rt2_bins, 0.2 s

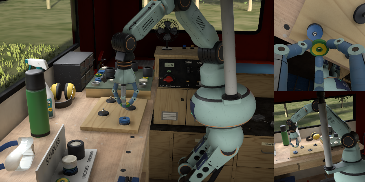R 369 418 110, 0 -1 -100, 3 -100 1, 33, tips 0 -25 146, 21 12 146, -22 12 146. Base. Camera 184 1693 609, 10 -94 -33, -99 -11 0

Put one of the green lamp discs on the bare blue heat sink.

0 128 137 113 128 127 130 222 128 128 128 128 128 128 128 128 128 128 128 128
